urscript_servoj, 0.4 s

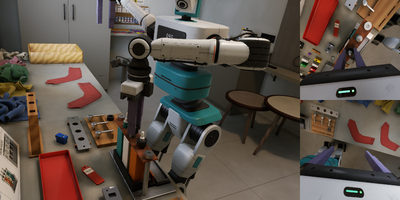R joints 147 57 -104 106 130 -113 53, 330 -282 1194, 0 0 -100, 0 -100 0, 128. L joints 111 53 -110 98 -78 86 167, 475 296 958, 0 0 -100, -82 -58 0, 30. Torso joints 345. Base. Camera 845 884 1362, -53 -75 -40, -84 54 10
servoj([2.5594, 0.9930, -1.8227, 1.8463, 2.2627, -1.9783, 0.9316]) # right
rq_move(0) # right
servoj([1.9325, 0.9330, -1.9128, 1.7046, -1.3670, 1.5028, 2.9116]) # left
rq_move(195) # left
set_torso([0.345])
set_base([0.000, 0.000, 0.0000])

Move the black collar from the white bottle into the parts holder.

servoj([2.5585, 0.9944, -1.8232, 1.8489, 2.2619, -1.9766, 0.9322]) # right
servoj([1.9376, 0.9401, -1.9203, 1.7111, -1.3674, 1.4898, 2.8921]) # left
rq_move(173) # left
set_torso([0.346])
set_base([0.000, 0.000, 0.0003])
